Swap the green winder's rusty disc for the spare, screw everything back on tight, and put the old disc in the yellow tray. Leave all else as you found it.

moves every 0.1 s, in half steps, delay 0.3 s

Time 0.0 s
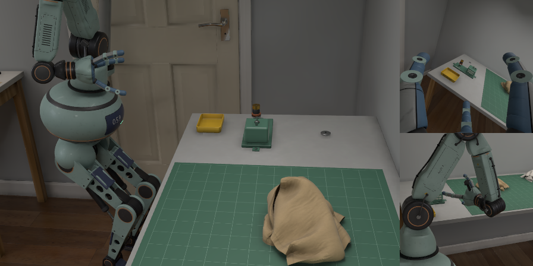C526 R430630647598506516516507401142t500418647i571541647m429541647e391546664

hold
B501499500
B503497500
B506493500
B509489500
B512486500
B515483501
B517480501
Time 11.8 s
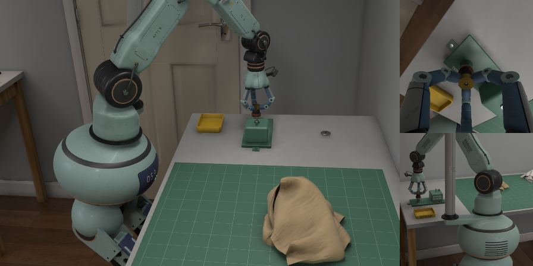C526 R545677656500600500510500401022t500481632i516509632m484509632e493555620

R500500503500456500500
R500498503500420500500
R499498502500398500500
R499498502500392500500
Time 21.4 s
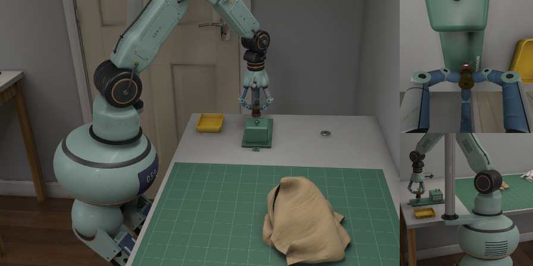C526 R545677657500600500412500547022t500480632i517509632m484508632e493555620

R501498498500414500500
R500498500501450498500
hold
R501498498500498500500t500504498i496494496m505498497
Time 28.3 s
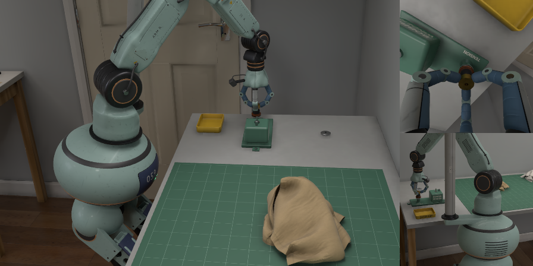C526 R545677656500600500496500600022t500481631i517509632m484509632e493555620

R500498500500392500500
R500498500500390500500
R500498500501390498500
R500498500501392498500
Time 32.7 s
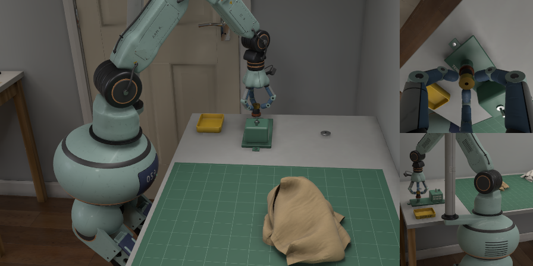C526 R544677656500600501498501400033t500476632i521512632m479512632e493555619

R500500500500564500500
R500500500500532500500
hold
hold
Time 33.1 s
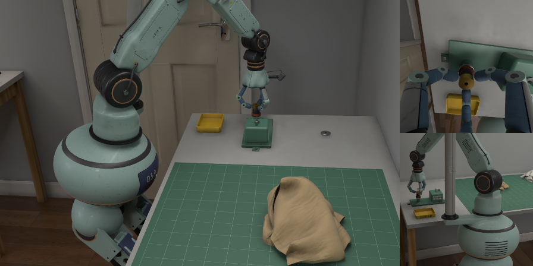C526 R544677656500600500441500420033t500476632i521512632m479512632e493555620

R500500500500498500500t500505500i496498500m504498500
R500500500500494500500
R500500500500486500500i496498500m504498500
R498500499500472500500t500503500i496497500m504498500
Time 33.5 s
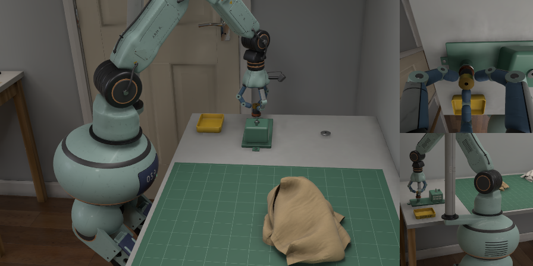C526 R545677656500600500434500424032t500476632i521512632m479512632e493555620

R498500499500438500500t500498500i496497500m499500500
R500500500500406500500t500500499i498498498m502499498
R500500500500392500500t500503498i496497497m505497497
R499500502500390500500t500506497i494495495m508495495
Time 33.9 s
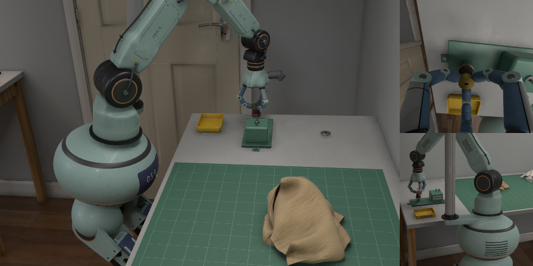C526 R544677656500600500449500414024t500480633i517510633m483510633e493555619

R499500502498392499500m507496496
R499500502500390497500
R499500502500390500500
R499500502500390500500
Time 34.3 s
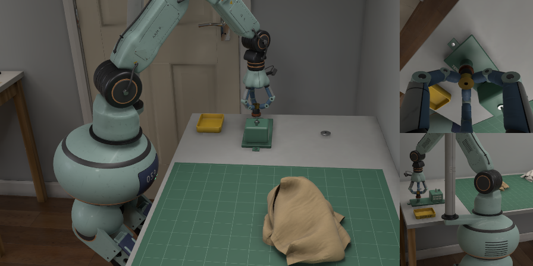C526 R544677656500600500536500407022t500480632i516510632m484509631e493555620

R499500502500390500500
R499500502500388500500
R499500502498392499500
R497500500498392499500
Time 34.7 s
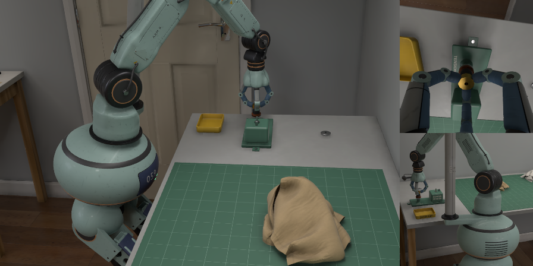C526 R545677656500600500589500455022t500481631i516511632m484510631e493555619

R497500500500390500500
R497500500500388500500
R497500500500390500500i494494495m505495497
R497500500500392500500
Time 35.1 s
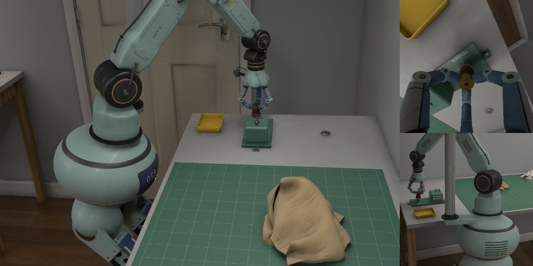C526 R545677656500600500589500545022t500481631i516511632m484509632e493555620

R498500499500392500500
R498500499498392499500
R498500499498392499500
R498500499500390500500
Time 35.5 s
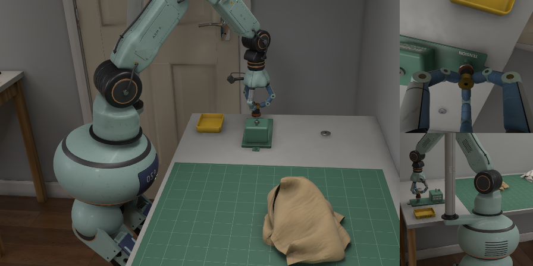C526 R545677656500600500526500597022t500481631i516510632m484509632e493555620

R498500499500392500500
R498500499500390500500i495493496
R498500499500390500500
R501500498501392498500
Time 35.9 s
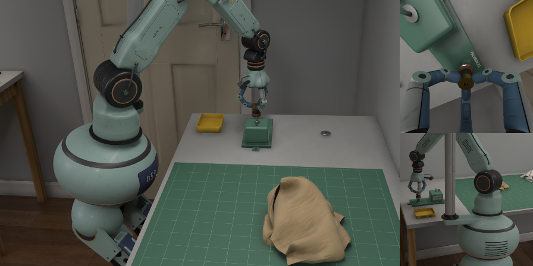C526 R544677656500600500447500585022t500480632i516510632m484509632e493555620

R501500498501390498500
R501498498498390499500
R501500498498400499500
R500500500500416500500
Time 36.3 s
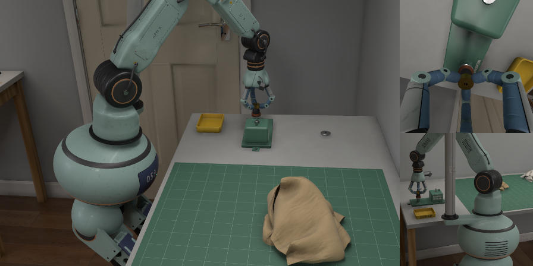C526 R544677656500600500404500528022t500480632i516510632m484509632e493555619

R500500500500452500500
R502500501500482500500
Rt500503498i498495497m503498498
hold
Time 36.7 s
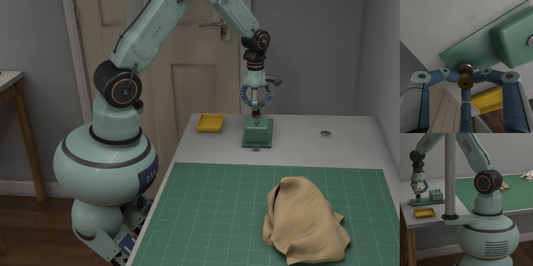C526 R544677656500600500408500461022t500480632i516509632m484508632e493555619

Rt500503499i498496498m502498499
R500500500500504500500t500501500i499499500m501499500
R501500498500506500500t500499500i500501500m499500500
R503500500500514500500t500497500i502502500m497501500
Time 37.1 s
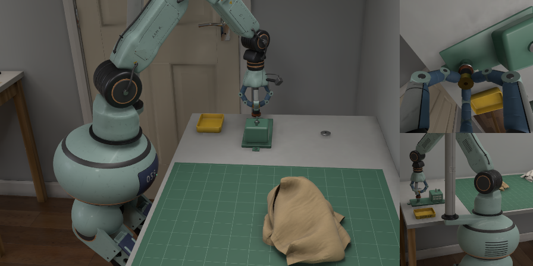C526 R544677656500600500410500457022t500480631i517509632m484509632e493555620

R502500501500528500500t500497500i503502500m497501500
R500500500500562500500
R500500500500592500500
R500500500502606501500m499501500
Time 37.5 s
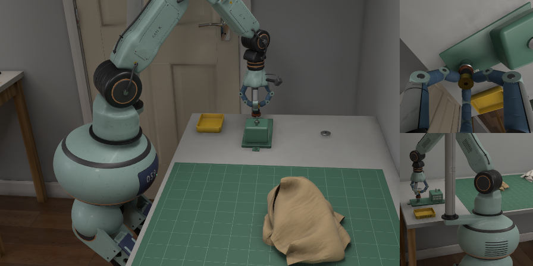C526 R544676656500600500405500469027t500477632i518511632m482510632e493555620

R500500500502608501500i501500500m498501500
R500500500500610500500
R500500500500610500500m499501500
R500500500502610501500
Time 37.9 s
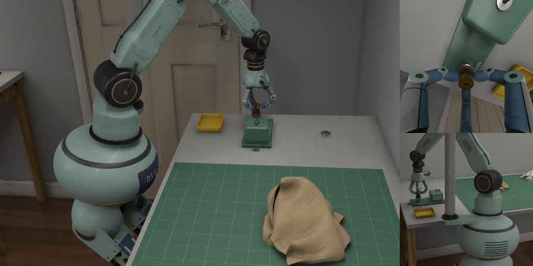C526 R544676656500600500410500543030t500476632i520512632m480511632e493555619

R500500500502610501500
R500500500500610503500
R500500500499608502500
R500500500500610500500
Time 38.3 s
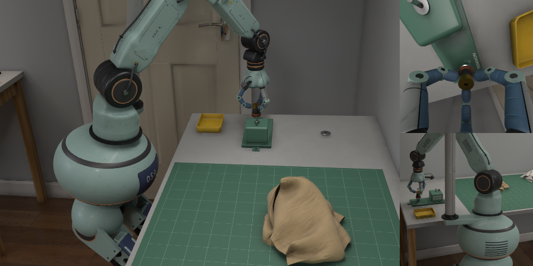C526 R544676656500600501472500596031t500476632i521512632m479512632e492555619

R500500500502608501500
R500500500502610501500
R500500500500612500500
R500500500500610500500
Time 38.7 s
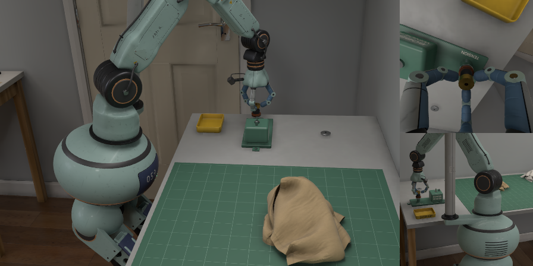C526 R544676656500600500551500586031t500476632i521512632m479512632e493555619

R500500500502608501500
R500500500502610501500
R500500500500610500500
R500500500500598500500
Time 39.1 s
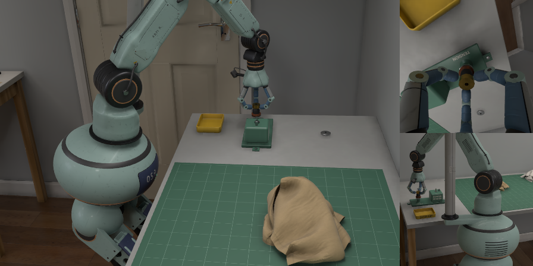C526 R544676656500600500595500530031t500476632i521512632m479512632e493555619

R500500500502584501500
R500500500502562501500
R500500500500542500500
R500500500500522500500
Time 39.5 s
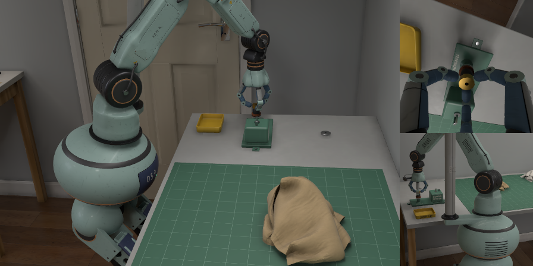C526 R544676656500600500589500454031t500476632i521512632m479512632e493555619

hold
hold
R500500500500498500500t500505500i496498500m504498500
R500500500500494500500
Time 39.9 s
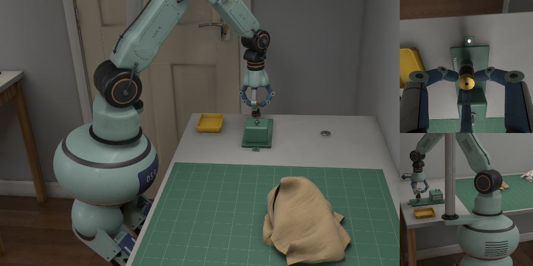C526 R544676656500600500573500432031t500476632i521512632m479512632e493555619

R500500500500486500500i496498500
R500500500500472500500t500498500i496498500m504498500
R500500500498438499500t500499500i499499499m501499499
R500500500498406499500t500502498i496497497m504498497
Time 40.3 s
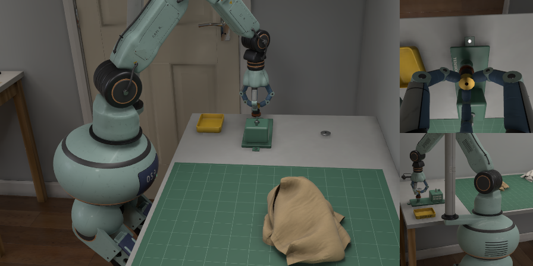C526 R544676656500600501576500434025t500480632i518510633m482510632e493555619

R500500500500394500500t500505497i493495495m507497495
R500500500500392500500t500505497i492495495m508496495
R499498502500390500500t500504498
R499498502498392499500m507497496
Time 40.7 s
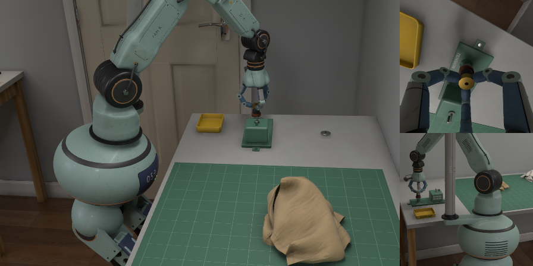C526 R545676656500600500598500482024t500480632i517510632m483509632e492555619

R498498499498390499500
R498498499500390500500m508498496
R498498499500390500500
R497496500500390500500
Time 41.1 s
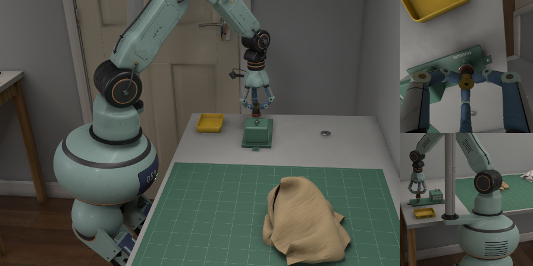C526 R545676656500600500579500561022t500481631i516510632m483508632e493555619

R497496500498392499500
R498498499498390499500
R498496499500388500500
R498496499500388500500
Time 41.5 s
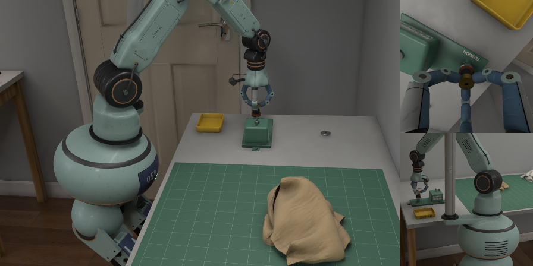C526 R545676656500600500499500600022t500481631i516510632m483508632e493555619

R498496499501390498500
R498496499501392498500
R498496499498392499500
R500498500498394499500
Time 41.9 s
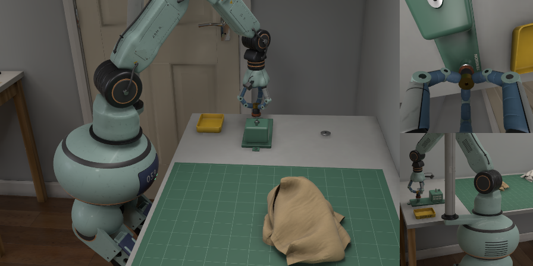C526 R545676656500600500431500573022t500481631i516510632m483508632e493555619

R500498500500404500500
R500498500500414500500
R500500500501438498500
R500500500501460498500
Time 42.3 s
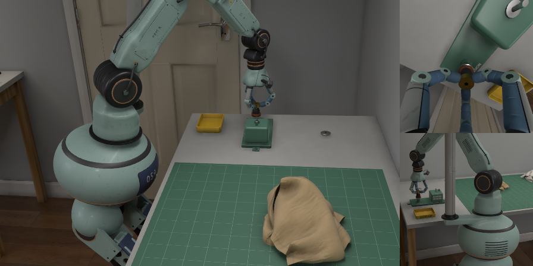C526 R544676656500600500400500491022t500481631i516510632m483508632e492555619

R500500500500480500500
R500500500
hold
hold
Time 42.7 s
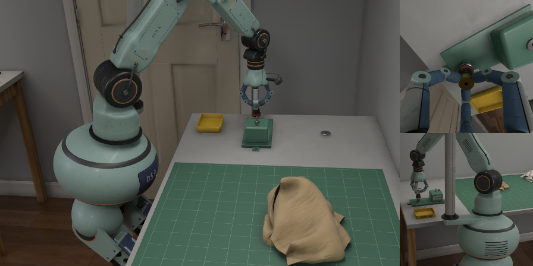C526 R544676656500600500409500459022t500481631i516510632m483508632e492554619

R500486500
R503472500
R514460499500504500500
R529460496500508500500
R558484493500516500500
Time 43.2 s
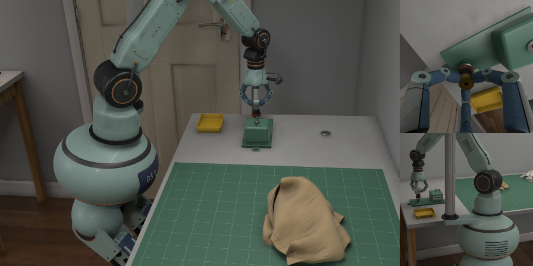C526 R544675656500600500409500458022t500481631i516510632m483508632e492554619

R583512488500522500500
R591528488500524500500
R588532488498524499500
R586538488498524499500
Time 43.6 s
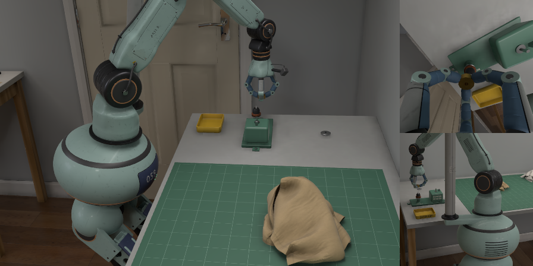C526 R551668655500600500406500465022t500481631i516510632m483508632e492554618

R579544490500520500500
R556560492501514498500
R529574496500508497500
R510572498
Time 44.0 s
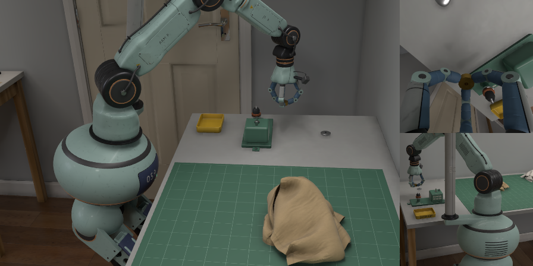C526 R571675653499600500402499482022t500481631i516510632m483508632e505567620

R500562500
R499544502
R500524500
R500510500
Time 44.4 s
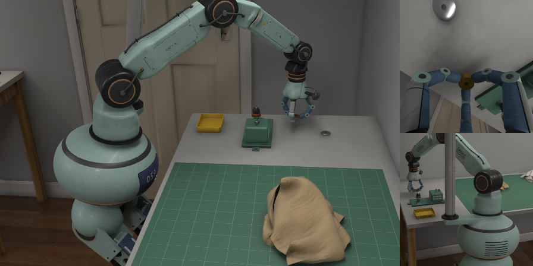C526 R579689652499600500401499490022t500481631i516510632m483508632e513579622

hold
hold
Rt500502499i496498498m504499498
Rt500501500i499500500m500499500
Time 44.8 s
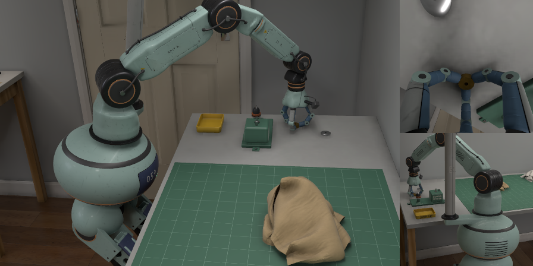C526 R579696652500600500401500489022t500481631i516510632m483508632e515583623

Rt500498500i502501500m498501500
Rt500496500i503502500m496502500
Rt500494500i505503500m495504500
Ri506503500
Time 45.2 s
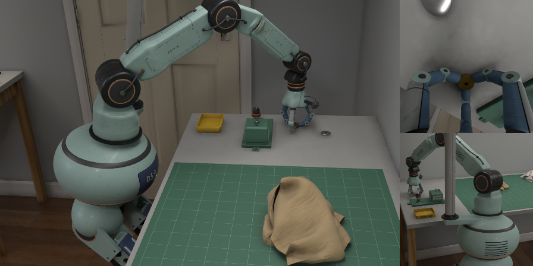C526 R579696652500600500401500489023t500480632i517510632m483508632e515583623

Rt500497501i506503501
Rm499502501
R500492500i503502501
R500478500
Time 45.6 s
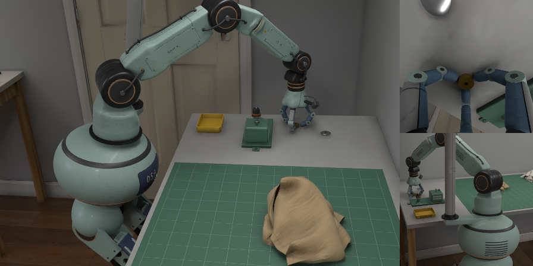C526 R579696652500600500401500489034t500474632i521513632m478512632e515583623

R493456502i499500500
R479438503500498500500i498499500
R456432505500492500500
R430440509500488500500
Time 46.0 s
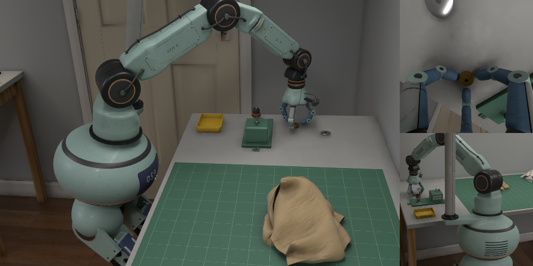C526 R579691652500600500401500489038t500474633i525515633m478513633e513579622

R414450512499486502500
R409452512500484503500
R409458512500484503500
R407466511499484502500
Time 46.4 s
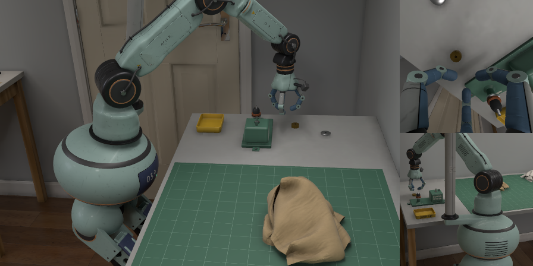C526 R567679653501600500401501483037t500474633i523514633m478513633e506568621

R427494509499486502500
R464536506
R490558502
R500552500
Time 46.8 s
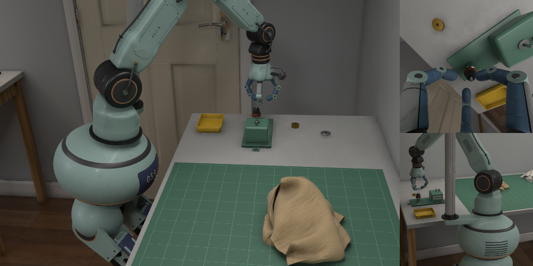C526 R547670656501600500404501471036t500474633i523513633m478513633e492554618

R498532499
hold
R500502500
hold
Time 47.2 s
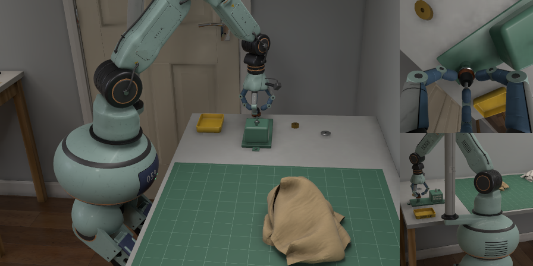C526 R544681656500600499405500470036t500474633i523513633m478513633e495557621

hold
Rt500512500i490494500m510494500
hold
Rt500508500i493496500m507496500
Rt500498498i498498497m502499497
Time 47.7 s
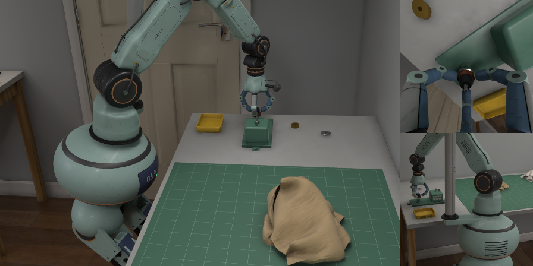C526 R544681656500600499405500470036t500474633i523513633m478513633e495557621

Rt500500496i495497494m505497494
Ri495497495m505497495
R502492501t500504499i494496497m506497497
R502478501t500503500i495497498m503499500
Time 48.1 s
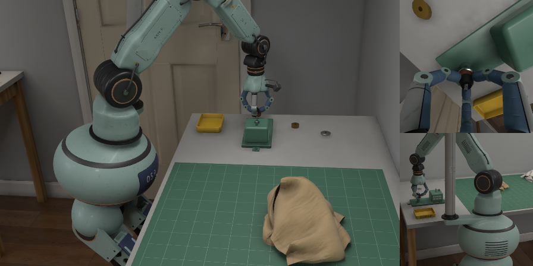C526 R544681656500600499405500470024t500480633i518510634m483510633e495557621

R500464500t500502500i496498498m502499500
R498454499
R508452494500502500500
R522460480500506500500m502498498
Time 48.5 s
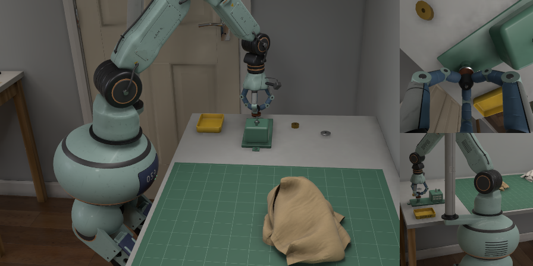C526 R544677656500600500405500470022t500480632i516510632m484509632e493555620

R539484462500514500500
R558510447500520500500i498497498
R565528437500522500500
R567534436500522500500m503498499
